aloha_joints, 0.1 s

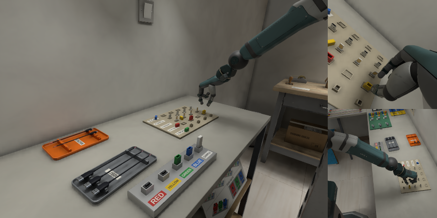R joints 94 29 102 12 0, 36 -603 65, 0 0 -100, -6 -100 0, 8, tips 15 30 124, 15 64 125, 6 43 74. Torso joints 517. Base. Camera 796 -227 328, -72 -60 -35, -65 76 5
[1.635, 0.508, 1.780, 0.206, 0.001, 0.09, 0.015, 0.030, 0.124, 0.015, 0.064, 0.125, 0.006, 0.043, 0.074, 0.517, 0.000, 0.000, 0.000]

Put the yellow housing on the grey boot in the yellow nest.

[1.633, 0.546, 1.796, 0.152, 0.002, 0.09, 0.015, 0.031, 0.124, 0.015, 0.063, 0.125, 0.006, 0.044, 0.074, 0.517, 0.000, 0.000, 0.000]
